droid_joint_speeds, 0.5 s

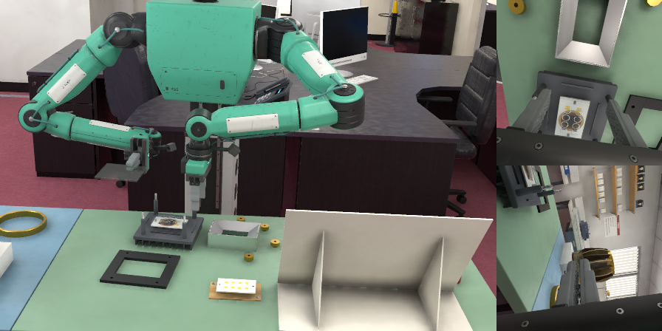R joints 11 47 -98 130 -85 -95 8, 302 -170 125, 100 0 0, 0 1 100, 4. L joints 74 30 -96 110 -107 82 -8, 484 71 117, -1 -1 -100, 100 1 -1, 72. Torso joints 780. Base. Camera 2004 375 805, -93 -11 -35, -13 99 4

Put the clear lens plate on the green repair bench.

[0.00, 0.00, 0.00, 0.00, 0.00, 0.00, 0.00, 1.00, 0.03, -0.41, 0.01, -0.23, 0.03, 0.06, 0.17, 0.35, 0.000, 0.000, 0.000, 0.000]
